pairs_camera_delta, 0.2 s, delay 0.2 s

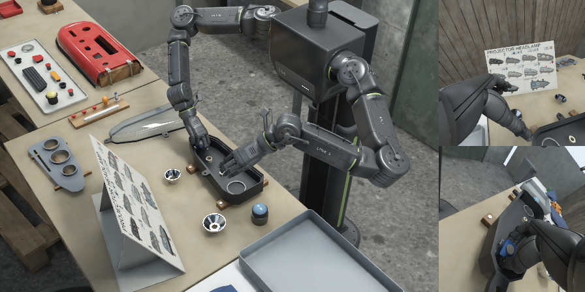R -67 -4 1893, 1 75 66, 61 52 -60, 29, tips 15 16 104, 21 59 105, 6 58 105, -9 36 47, -18 35 42. L 46 40 1518, -29 33 90, 82 -41 41, 81, tips 13 10 103, 18 -89 104, 3 -90 105, -11 -90 102, -24 -88 86. Base. Camera 1311, -3 -74 -67

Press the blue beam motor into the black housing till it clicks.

R: position x=+1 y=+12 z=+11 rotation rx=+0.2 ry=+0.1 rz=-0.1 grip=-15 thumb thumb_x=+4 thumb_y=+43 thumb_z=-21 index index_x=-4 index_y=-22 index_z=-8 middle middle_x=-1 middle_y=-21 middle_z=-10 ring ring_x=+0 ring_y=+0 ring_z=+0 little little_x=+0 little_y=+0 little_z=+0 | L: position x=+0 y=+1 z=+0 rotation rx=+0.1 ry=+0.0 rz=-0.1 | base forward=+0 left=+0 turn_left=+0.0
